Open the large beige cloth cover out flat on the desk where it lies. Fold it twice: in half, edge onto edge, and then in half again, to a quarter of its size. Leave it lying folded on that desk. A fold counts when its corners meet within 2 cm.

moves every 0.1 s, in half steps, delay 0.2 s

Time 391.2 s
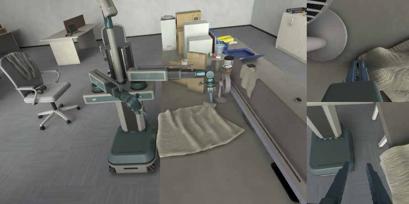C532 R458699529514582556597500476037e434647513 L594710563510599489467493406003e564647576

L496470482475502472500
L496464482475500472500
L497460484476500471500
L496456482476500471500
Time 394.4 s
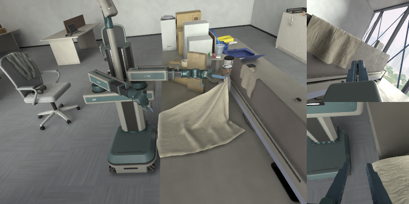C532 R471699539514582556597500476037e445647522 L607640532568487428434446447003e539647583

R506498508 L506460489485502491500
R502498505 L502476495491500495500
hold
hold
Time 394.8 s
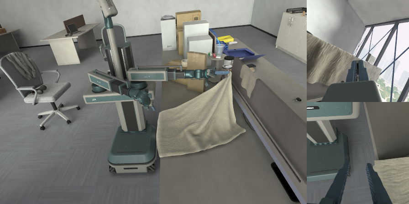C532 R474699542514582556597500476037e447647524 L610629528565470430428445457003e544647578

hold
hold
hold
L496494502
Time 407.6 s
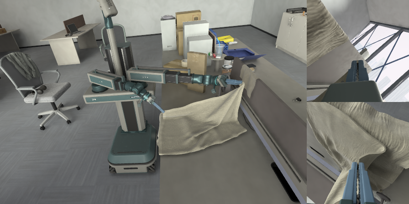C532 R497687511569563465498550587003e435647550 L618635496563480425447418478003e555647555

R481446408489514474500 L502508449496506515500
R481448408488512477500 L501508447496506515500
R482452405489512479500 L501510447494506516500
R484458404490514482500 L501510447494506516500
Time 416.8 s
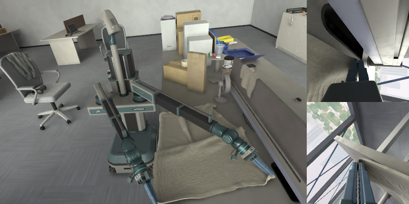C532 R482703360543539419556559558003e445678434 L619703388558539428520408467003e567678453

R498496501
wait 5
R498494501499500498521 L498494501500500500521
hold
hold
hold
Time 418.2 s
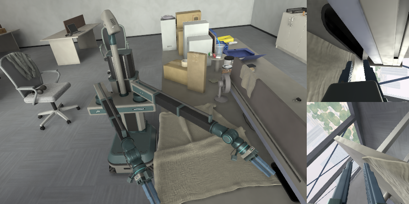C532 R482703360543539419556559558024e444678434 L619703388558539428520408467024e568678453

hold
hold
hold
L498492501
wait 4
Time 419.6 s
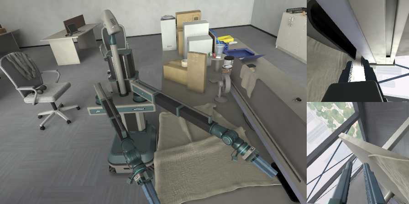C532 R481699357543532416558562553024e444678432 L619697383560530426514405473024e567678450

R497480493493502499500 L498476490
hold
hold
hold
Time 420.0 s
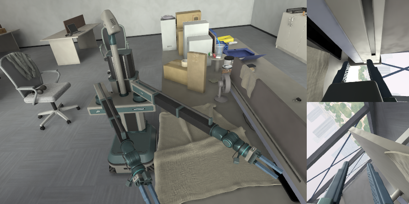C532 R481693352542523412560565546040e444678430 L619690378562519423508402482040e566678447

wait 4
R500494500
hold
hold
hold
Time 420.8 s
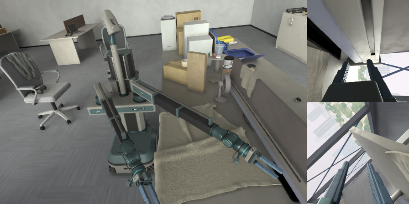C532 R481693352542523412560565546040e444678430 L619690378561519423507402482040e566678447

R501492513492498512500 L491492515492500508500
R507492525486494528500 L483492527486500517500
R517492538478492545500 L475492544479502527500
R522492545471490559500 L470494552474502535500
R524490549469490564500 L468494558473502538500
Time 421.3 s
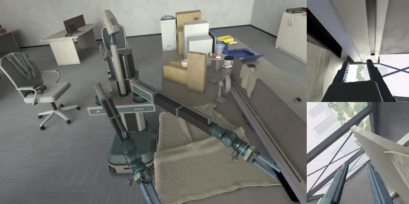C532 R482692354542522412552573543040e445678432 L618690381560518422514402487040e565678450

R522490549469490564500 L467492558473502538500
R524490549470490566500 L466492556472502541500
R525492548472490565500 L466492556472502541500
R524494549473490564500 L469494555475500542500
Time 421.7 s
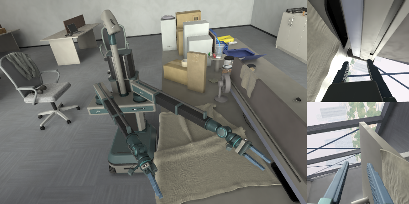C532 R487691364539521410510596527040e451678443 L611690393554518418540408506040e562678464

R526496550474490566500 L471498554477500543500
R525502548478490569500 L473504553480500544500
R527508547480490568500 L476508550483500545500
R525510548482488569500 L478512549485500546500
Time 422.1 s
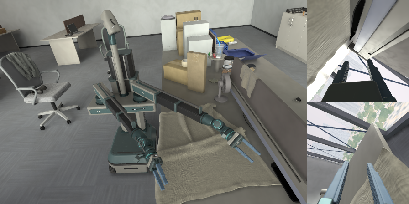C532 R492691373536520409467594508040e457678453 L605690403549518415563425520040e558678477

R528512549484488568500 L479516546488500547500
R527512547487488569500 L480516548490498546500
R527514547488486568500 L481514547491496545500
R524512544489486564500 L480512544492496543500
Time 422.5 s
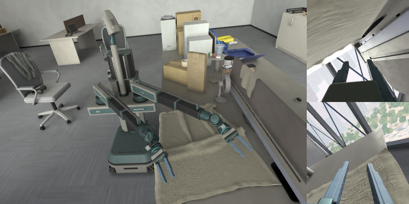C532 R498694385531525408420559489040e464678463 L600693415541524412586458529040e557678489

R522510541492488556500 L482512538494498540500
R517508530493490544500 L487508530496498530500
R512504523496492530500 L490504522496498521500
R503500512498496516500 L494498511499498512500
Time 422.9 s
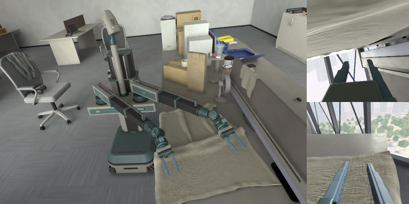C532 R504698394527530409404515477040e471678471 L596697424534530411594490533040e556678498

R500496504 L498496505
hold
hold
R499504503504500500500 L498502501504500500500
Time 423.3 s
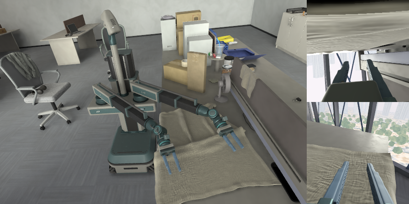C532 R506699397525532409404500473040e474678473 L595699427532532411594500534040e556678500

R499514503510500502500 L498512501508500503500
R498524501515500504500 L498524501513500505500
R498530501518500505500 L499530503518500505500
R498524501515500504500 L499524503515500504500
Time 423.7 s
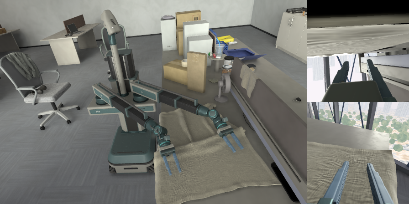C532 R506701397525537410404500473040e474678473 L595701427532536412594500534040e557678500

R498516501510500502500 L498516501511500504500
hold
L498498501
hold
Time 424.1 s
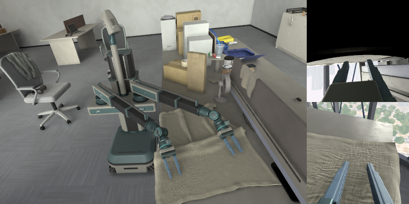C532 R506707397524546414404500473040e475678470 L595707427531545416594500534040e558678497

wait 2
R499496503 L499500503503500501500
L499504503505500502500
L498502501
R498496501
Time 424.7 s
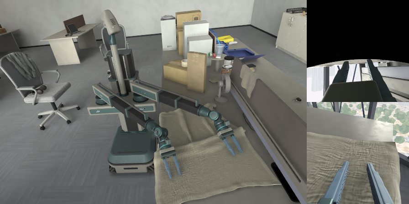C532 R506707397524546414404500473040e475678470 L595708427530547417594500534040e558678497

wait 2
L498498501
L498498501502500499500
L498498501
hold
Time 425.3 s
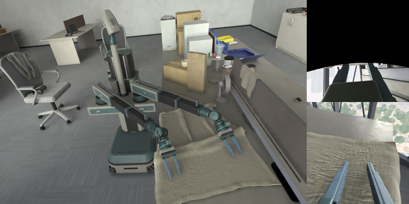C532 R506707397524546414404500473040e475678470 L595708427530548418594500534040e558678496

hold
R498502501503500501500
R498508501505500502500
hold
hold
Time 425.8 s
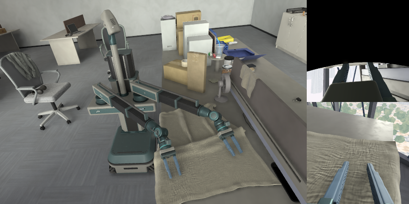C532 R506708397524547415404500473040e475678470 L595708427530548418594499534040e558678496

hold
R499500503502500499500
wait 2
R501502502
R501502502503500501500
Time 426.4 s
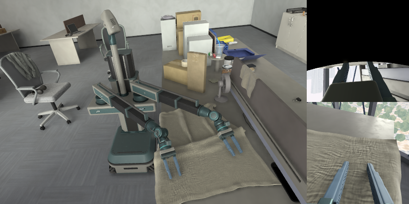C532 R506709397524549416404500473040e475678469 L595708427530548418594499534040e558678496

R499502503
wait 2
R498502495 L495498489
R494502487 L491498474
R492502477 L485498456
R490502472 L482498444
R490502467 L482498438
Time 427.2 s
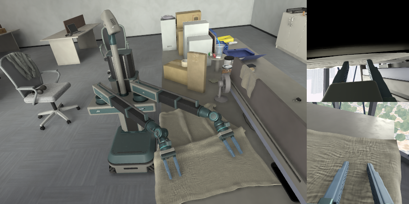C532 R506709396524549416404500473040e475678468 L594708424530548418594499534040e557678494

R491502465 L482498438
R491502465 L486498438
R491502465 L488498438
R492502466 L490498441
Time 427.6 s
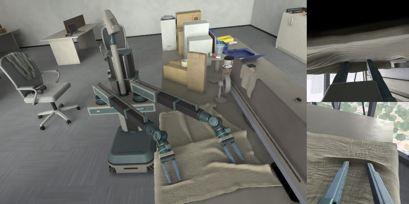C532 R504709390524549416404500473040e474678462 L590708412530548418594499534040e555678482

R493502470 L490498448
R497502477 L494498461
R496502482 L496498471
R497502488 L497498484
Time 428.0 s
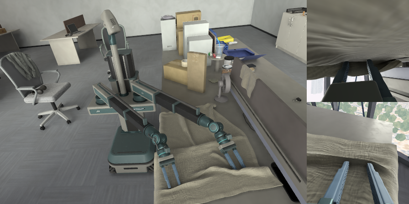C532 R503709384524549416404500473040e474678457 L588708400530548418594499534040e554678471

hold
hold
hold
hold
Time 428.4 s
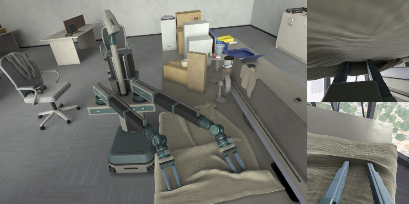C532 R503709382524549416404500473040e474678455 L588708396530548418594499534040e554678467

hold
R498496505499500498500 L501490517496500500500
R496486517495500498500 L504478533490500498500
R496474537488500497500 L508458542482500493500
R496464552485500496500 L511440539474502492500
R495460553482500495500 L515434513472502491500
R492460543483500496500 L521438478474500492500
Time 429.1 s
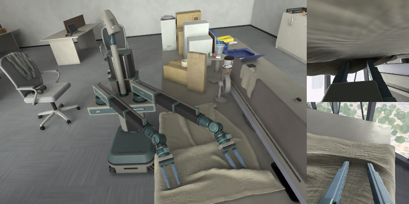C532 R503706385525545414404500473040e472678460 L589705401531541415594500534040e553678475

R494466531486500497500 L519458444484498494500
R495472524489500496500 L517480425
R495480519492500497500 L516506421505500502500
R496484517495500498500 L513526429513500505500
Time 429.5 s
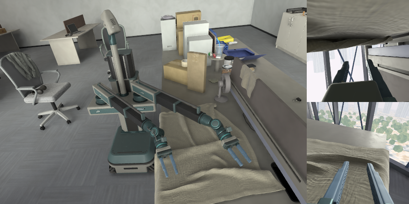C532 R501699395526534409404500473040e470678471 L593694397533525409594500534040e556678474

R497488512 L506538449520500506500
R497490508497500499500 L502542471523500507500
R499492507 L503534486518500507500
L500522491513500505500
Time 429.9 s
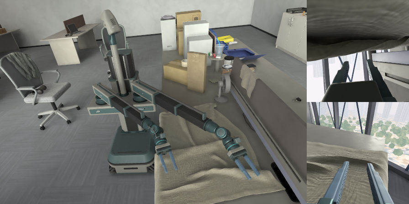C532 R501697398526530408404500473040e469678475 L596699382532533411594500534040e561678458

L498510496
hold
L499494503500500500500
hold
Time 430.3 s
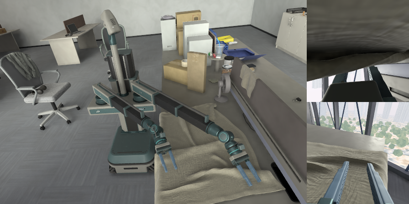C532 R501697399526529408404500472040e469678476 L596706379531544415594500534040e562678453

L498496501
L498506501505498502500
L498514501510496502500
L498508501
L499500503503500501500
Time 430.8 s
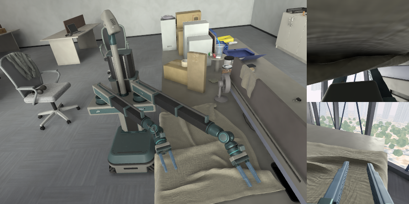C532 R501696399526529408404500473040e469678476 L596707379531545416594500534040e562678453

hold
hold
L493498494
L489498485500498500500
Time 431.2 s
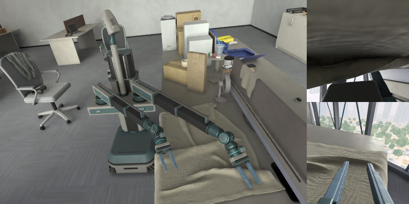C532 R501696399526529408404500473040e469678476 L596708379531548418594500535040e562678451

L483498470
L480498461500498500500
L482498458500496500500
L481496462
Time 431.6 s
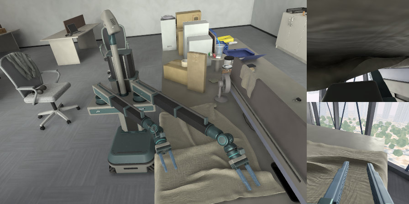C532 R501696399526529408404500473040e469678476 L594708375532548418593500537040e560678448

L485496471500498500500
L489496479
hold
L496498495
